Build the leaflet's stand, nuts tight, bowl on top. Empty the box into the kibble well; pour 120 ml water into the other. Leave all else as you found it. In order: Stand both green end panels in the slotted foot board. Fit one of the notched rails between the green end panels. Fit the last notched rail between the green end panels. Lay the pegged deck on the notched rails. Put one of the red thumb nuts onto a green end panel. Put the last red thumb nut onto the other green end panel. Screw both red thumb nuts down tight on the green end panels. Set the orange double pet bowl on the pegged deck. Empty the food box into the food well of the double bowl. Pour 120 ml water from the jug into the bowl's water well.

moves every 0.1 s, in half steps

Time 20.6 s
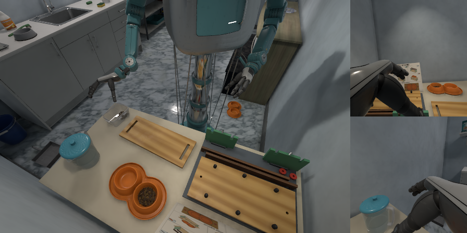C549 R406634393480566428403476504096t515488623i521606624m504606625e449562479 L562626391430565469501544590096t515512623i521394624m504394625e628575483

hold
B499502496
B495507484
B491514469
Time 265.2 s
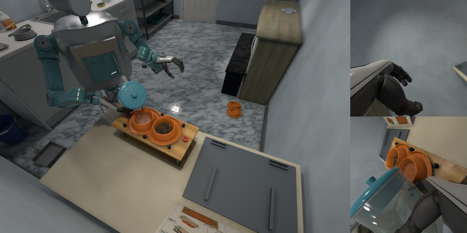C549 R435641400579499562540577450096t513483621i522611622m503609624e327653415 L499638446556577470419559499052t515487624i521420625m504420625e462667513

hold
hold
hold
hold
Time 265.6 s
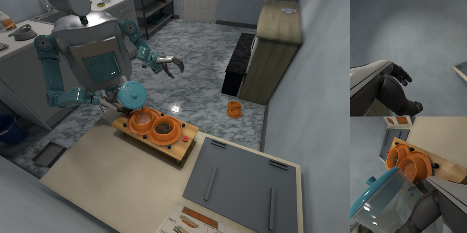C549 R435641400579499562540577450096t513483621i522611622m503609624e327653415 L499638446556577470419559499052t515487624i521420625m504420625e462667513

hold
hold
hold
hold
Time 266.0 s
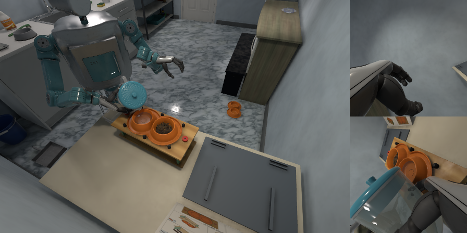C549 R435641400579499562540577450096t513483621i522611622m503609624e327653415 L499638446556577470419559499052t515487624i521420625m504420625e462667513

hold
hold
R500494502493500495500
R502490502489502489500
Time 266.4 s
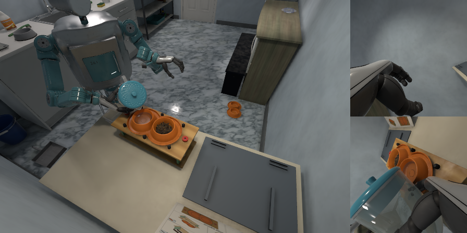C549 R435641400579499561542574448096t513483621i522611622m503609624e327653415 L499638446556577470419559499052t515487624i521420625m504420625e462667513

R502490500487502487500
R500490500487500487500
R500490500485500485500
R502488500485500485500
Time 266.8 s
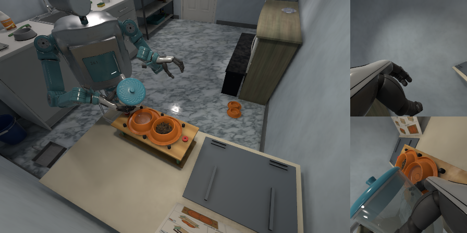C549 R435639400579498561548564440096t513483621i522611622m503609624e326656417 L499638446556577470419559499052t515487624i521420625m504420625e462667513

R502488500485500487500
R502486500485500487500
R502484498485502485500
R504480498485502485500
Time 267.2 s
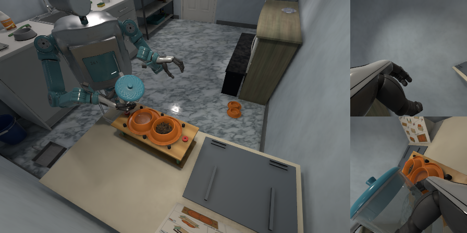C549 R436636400579497561554551433096t513483621i522611622m503609624e326657418 L499638446556577470419559499052t515487624i521420625m504420625e462667513

R504474498483500486500
R504470496481500486500
R499468490479502486500
R490468483479504486500
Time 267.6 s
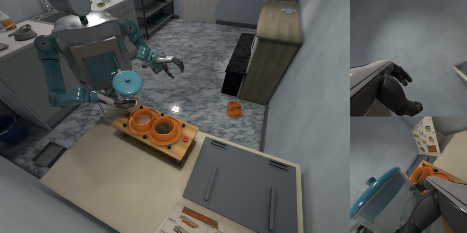C549 R436630398580498561557534426096t513483621i522611622m503609624e326657418 L499638446556577470419559499052t515487624i521420625m504420625e462667513

R473472468479508488500
R454478454481512490500
R438486443485516491500
R428492438489520493500
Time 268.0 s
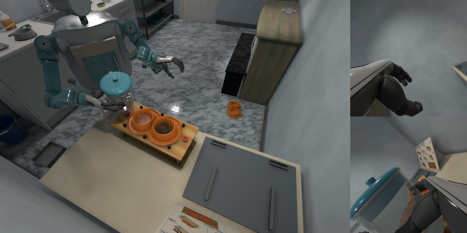C549 R426627387585500552551520416096t513483621i522611622m503609624e319657417 L499638446556577470419559499052t515487624i521420625m504420625e462667513

R424496435492522497500
R424498435492522497500
R426502435492520497500
R426510437492520497500
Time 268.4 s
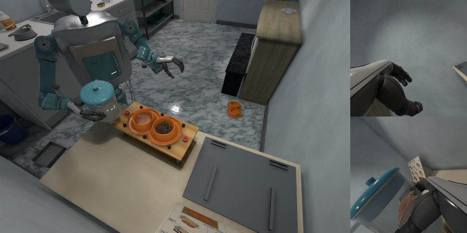C549 R409627372592501538538513408096t513483621i522611622m503609624e308658418 L499638446556577470419559499052t515487624i521420625m504420625e462667513

R428518436492518497500
R430530438492518497500
R434540440494516497500
R436548442494514497500
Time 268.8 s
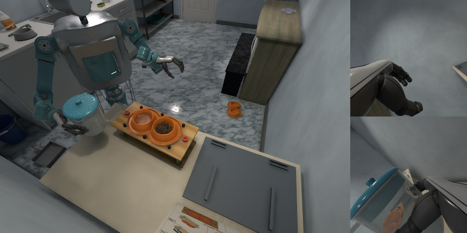C549 R395635358596501526526506404096t513483621i522610622m503609624e299659421 L499638446556577470419559499052t515487624i521420625m504420625e462667513

R440554443494514499500
R445560447496512498500
R447566451496510498500
R449568452496510498500
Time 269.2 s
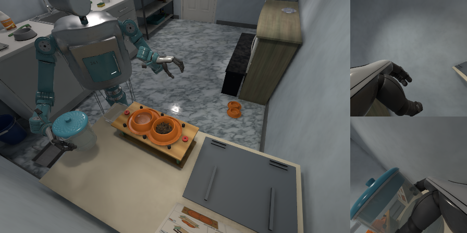C549 R383648346598500518518502402096t513483621i522610622m503609624e299662425 L499638446556577470419559499052t515487624i521420625m504420625e462667513

R456572460496508498500
R467574469498506500500
R482574482498504500500
R491570493
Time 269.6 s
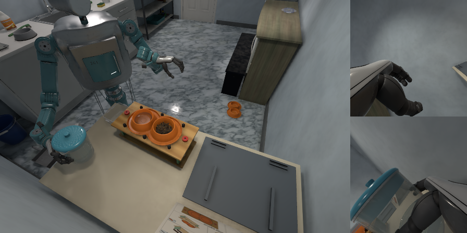C549 R376665340599500514514500401096t512483621i521610622m503609624e305664427 L499638446556577470419559499052t515487624i521420625m504420625e462667513

R498564498500502500500
R500552500
R502528502
R502508502
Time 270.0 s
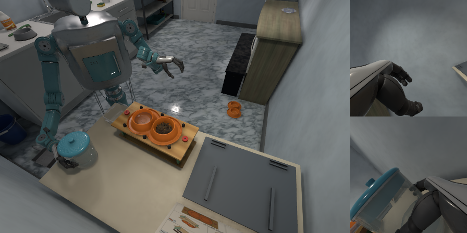C549 R376674340599500513513500401096t512483621i522610622m503609624e309665427 L499638446556577470419559499052t515487624i521420625m504420625e462667513

hold
hold
hold
R500498500
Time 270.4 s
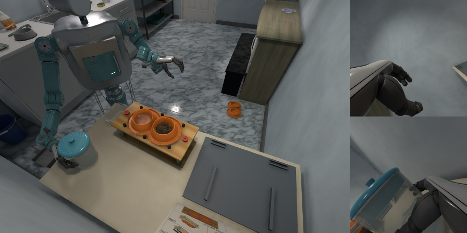C549 R376674340599500513513500401096t512483621i522610622m503609624e309665427 L499638446556577470419559499052t515487624i521420625m504420625e462667513

R500502500
R500506498500498500500
R500508498
R500510498
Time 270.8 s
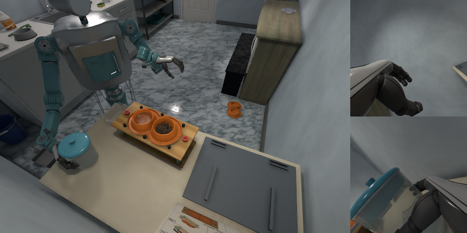C549 R376676340599500514514500401096t512483621i522610622m503609624e310665426 L499638446556577470419559499052t515487624i521420625m504420625e462667513

R500510500
R500508500
R500508500t504535504i498467506
R500510500
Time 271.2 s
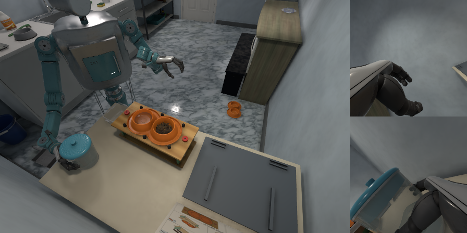C549 R376678340599500514514500401096t513483621i521610622m503608624e311665426 L499638446556577470419559499052t515487624i521420625m504420625e462667513

R500510502
R500510502
R500512502
Rt500535504i499468506
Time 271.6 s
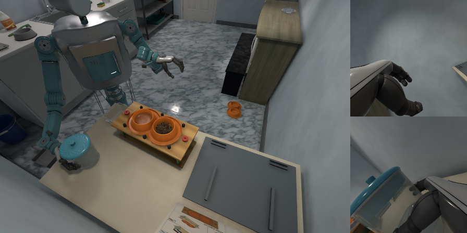C549 R376679340599500514514499401096t516482621i522609623m504608624e313664425 L499638446556577469419559499052t515487624i521420625m504420625e462667513

R500498498500500500500
R500498498t497535503
hold
hold
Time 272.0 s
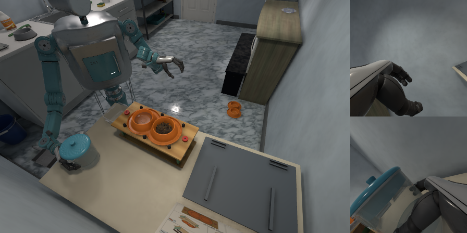C549 R376679340599500514514499401096t515483621i521610622m503609624e313664425 L499638446556577470419559499052t515487624i521420625m504420625e462667513

hold
hold
R500500500502500502500t498526504i500476506m501482501
Rt499508502i500492503m500494501
